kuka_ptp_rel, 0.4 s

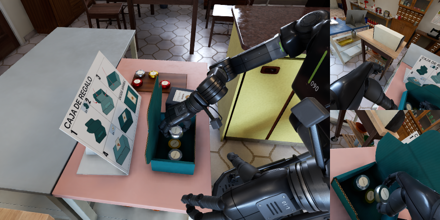R joints 50 17 -57 107 17 -99 43, 483 -48 105, 3 -19 -98, 98 20 -1, 49, tips 15 14 124, 23 78 125, 7 78 125, -10 42 56, -22 41 51. L joints 49 63 -17 131 65 -90 107, 440 249 336, 33 -65 -68, -76 -61 21, 96, tips 15 12 123, 21 -106 124, 4 -106 125, -13 -107 122, -28 -104 102. Torso joints 307. Base. Camera 523 416 687, -1 -70 -71, -100 3 -2

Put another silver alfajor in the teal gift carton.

R: PTP_REL {A1 -0.32, A2 -0.11, A3 -0.28, A4 -0.40, A5 -0.41, A6 0.50, A7 0.09}
R: GRIP(33.8)
R: SET_middle({middle_x -0.9, middle_y -0.1, middle_z 0.6})
R: SET_ring({ring_x -0.2, ring_y 1.2, ring_z -0.1})
L: PTP_REL {A1 -0.20, A2 0.13, A3 0.15, A4 -0.06, A5 0.08, A6 0.18, A7 -0.11}
